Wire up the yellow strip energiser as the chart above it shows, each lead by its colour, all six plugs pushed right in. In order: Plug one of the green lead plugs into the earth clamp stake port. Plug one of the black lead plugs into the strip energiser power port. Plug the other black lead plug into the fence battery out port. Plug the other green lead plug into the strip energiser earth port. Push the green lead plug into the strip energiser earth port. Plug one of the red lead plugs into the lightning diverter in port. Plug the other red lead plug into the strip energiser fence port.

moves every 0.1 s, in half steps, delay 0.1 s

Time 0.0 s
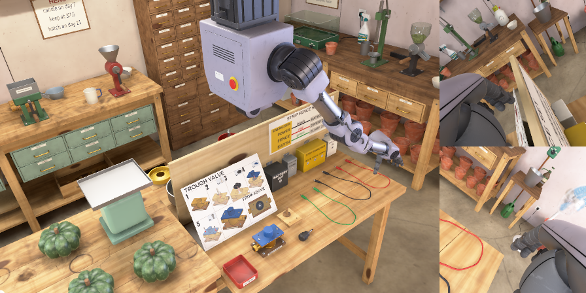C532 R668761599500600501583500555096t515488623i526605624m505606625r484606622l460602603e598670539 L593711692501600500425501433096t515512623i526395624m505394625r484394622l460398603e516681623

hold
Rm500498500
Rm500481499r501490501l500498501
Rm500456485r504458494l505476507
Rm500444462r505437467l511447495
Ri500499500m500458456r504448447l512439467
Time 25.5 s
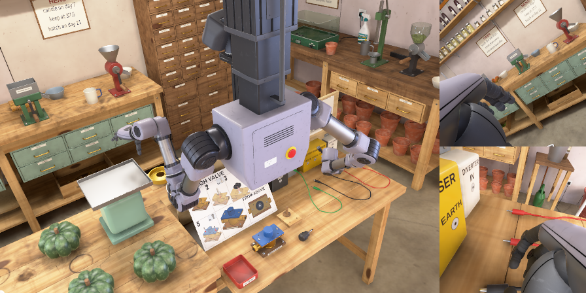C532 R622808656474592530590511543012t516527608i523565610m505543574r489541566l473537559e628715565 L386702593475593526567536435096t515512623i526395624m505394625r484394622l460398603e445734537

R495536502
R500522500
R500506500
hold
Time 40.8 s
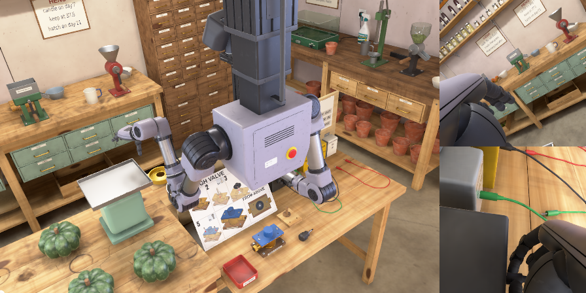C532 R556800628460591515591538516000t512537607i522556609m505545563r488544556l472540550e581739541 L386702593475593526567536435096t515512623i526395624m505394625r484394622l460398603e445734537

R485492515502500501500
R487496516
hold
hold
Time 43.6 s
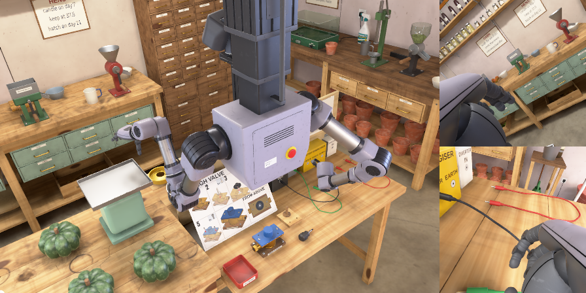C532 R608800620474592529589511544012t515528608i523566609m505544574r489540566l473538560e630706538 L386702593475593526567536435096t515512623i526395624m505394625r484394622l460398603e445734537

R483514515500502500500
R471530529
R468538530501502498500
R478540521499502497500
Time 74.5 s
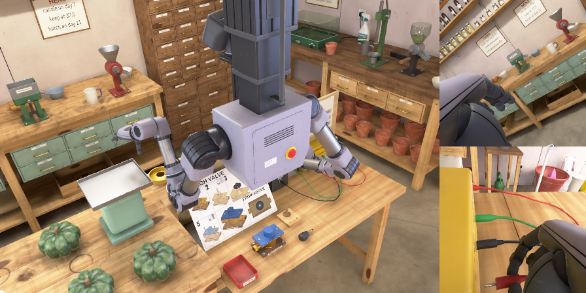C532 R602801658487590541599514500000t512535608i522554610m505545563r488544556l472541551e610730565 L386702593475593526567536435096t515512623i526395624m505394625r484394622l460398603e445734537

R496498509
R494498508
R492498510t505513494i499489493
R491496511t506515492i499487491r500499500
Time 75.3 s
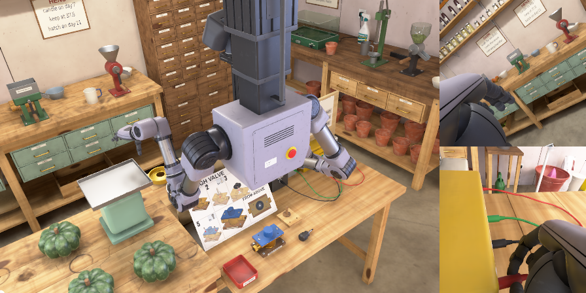C532 R600800661487590541599514500000t510536608i522555609m505545563r488543556l472541551e608731567 L386702593475593526567536435096t515512623i526395624m505394625r484394622l460398603e445734537

R482490518
R480494518
R480498518
R482500518
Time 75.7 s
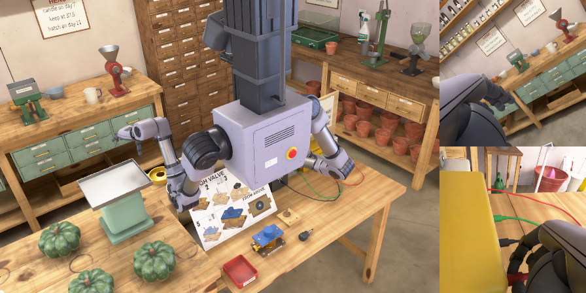C532 R599800662488590541599513499000t509539607i522555610m505545563r488543556l472541551e606733569 L387702593475593526567536435096t515512623i526395624m505394625r484394622l460398603e445734537

R485500522
R490498520
R491494518
R489492517
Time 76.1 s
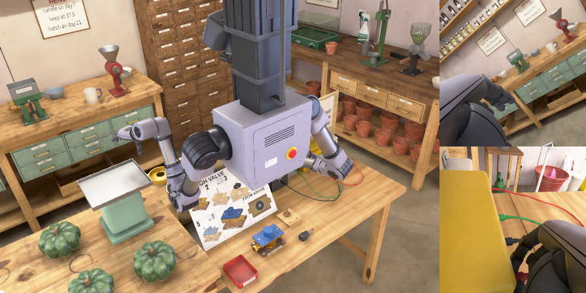C532 R598800663488590541599514500000t509539607i522555609m505545563r488543556l472541551e605733569 L386702593475593526567536435096t515512623i526395624m505394625r484394622l460398603e445734537

R487490516
R487494516
R487498516
hold
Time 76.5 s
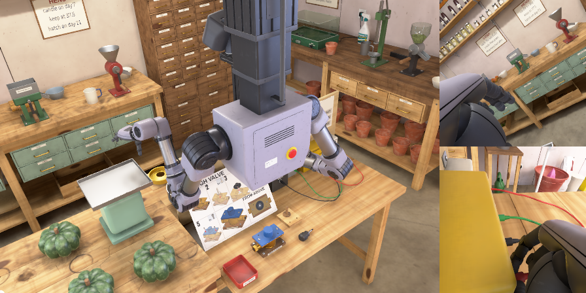C532 R598800663488590541599514500000t508539607i522555610m505545563r488543556l472541551e605733570 L387702593475593526567536435096t515512623i526395624m505394625r484394622l460398603e445734537

hold
R491498511t509514492i499483488
R495498507t503505498i499493497
R497498501t500499500i500499500
R501500498i500501500
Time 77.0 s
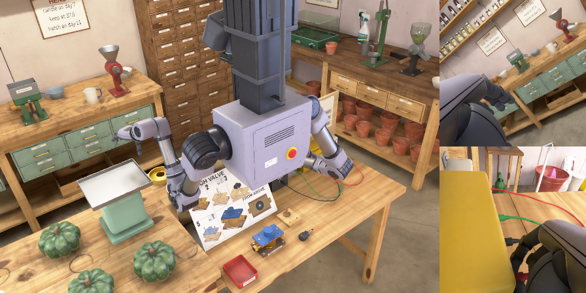C532 R598800663487590541599514500000t508539607i522555610m505545563r488543556l472541551e606733569 L386702593475593526567536435096t515512623i526395624m505394625r484394622l460398603e445734537

Rt500499500
R501498498i500501500
R506482492t500498500i500502500
R512464481t503492501i501507499m500499503r500499503l500499502
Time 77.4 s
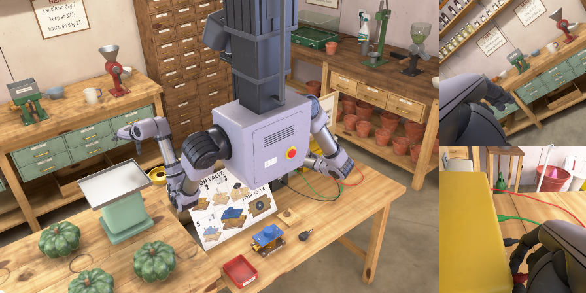C532 R599799663487590542599514500000t508537607i522557610m505545563r488543556l472541551e608731568 L386702593475593526567536435096t515512623i526395624m505394625r484394622l460398603e444734537

R520450473500498500500t505490501i501509499m500499507r500499505l500499504
R524444469500494500500t506493501i501507500m500499509r500499505l500499504
R526452463498484499500i500503500r500499506l500499505
R529466460496476498500t503499500m500500505r500499505
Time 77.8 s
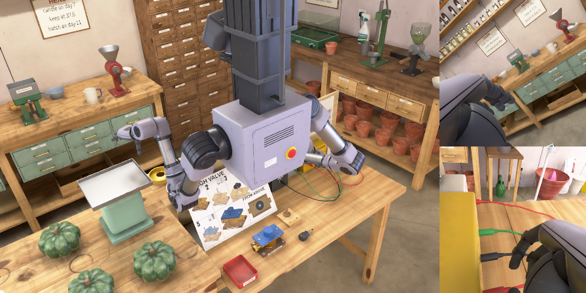C532 R603788656486590542599514504012t513528608i523566609m505543570r488542561l472540555e624719565 L386702593475593526567536435096t515512623i526395624m505394625r484394622l460398603e444734536

R528478464497472497500r500499504l500499503
R524484467497470497500t501500500l500498503
R522486468497470497500
R522488468497474497500r500500501
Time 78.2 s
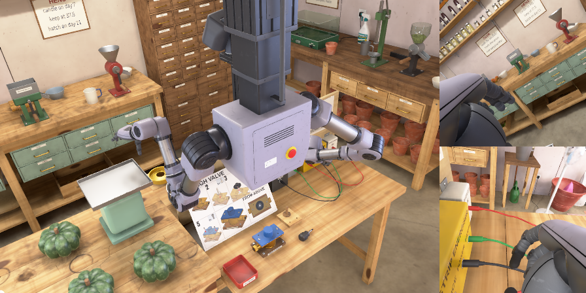C532 R608784648480591536596512524012t515527608i523566609m505543574r489540565l473538559e639700567 L386702593475593526567536435096t515512623i526395624m505394625r484394622l460398603e444734536

R519490475496478498500
R511494483498484499500
R506498492498492499500
hold
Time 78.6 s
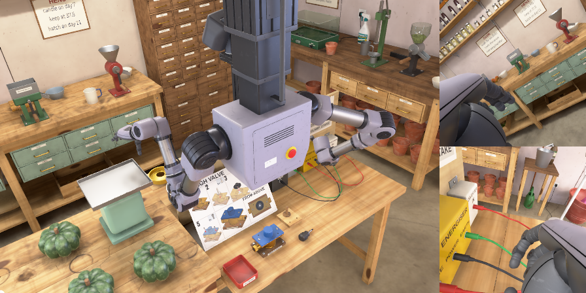C532 R612782643477592531592510537012t515527608i523566609m505543574r489540566l473537560e645686573 L386702593475593526567536435096t515512623i526395624m505394625r484394622l460398603e445734537

hold
hold
hold
hold
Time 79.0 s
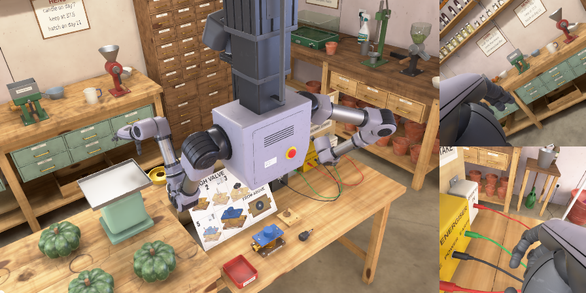C532 R612782643477592531592511538012t515527608i523566609m505543574r489540566l473537560e645686573 L386702593475593526567536435096t515512623i526395624m505394625r484394622l460398603e445734537

hold
hold
hold
hold
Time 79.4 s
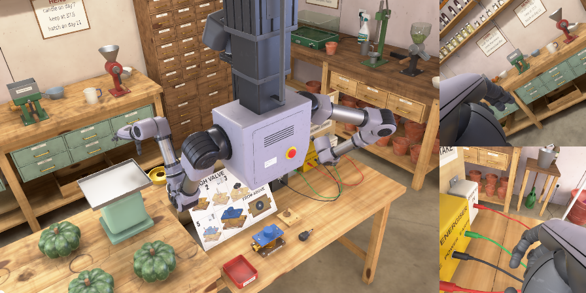C532 R611782643477592531592511538012t515527608i523566609m505543574r489540566l473537560e645686573 L386702593475593526567536435096t515512623i526395624m505394625r484394622l460398603e445734537

hold
hold
hold
hold
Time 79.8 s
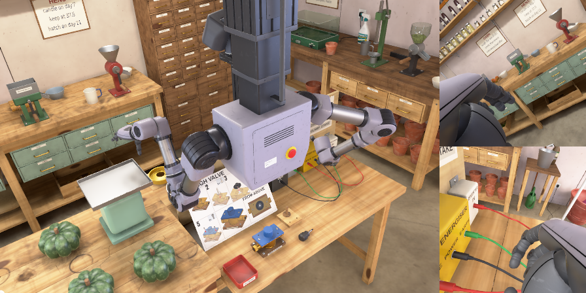C532 R611782643477592531592511538012t515527608i523566609m505543574r489540566l473537560e645686573 L386702593475593526567536435096t515512623i526395624m505394625r484394622l460398603e445734537

done
